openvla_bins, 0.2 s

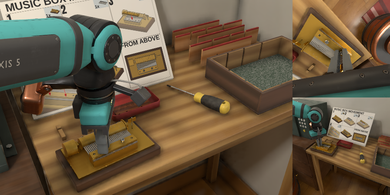R -87 96 669, 2 83 56, -4 56 -83, 8. Camera 524, -2 -83 -56

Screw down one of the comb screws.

128 128 128 130 198 175 1
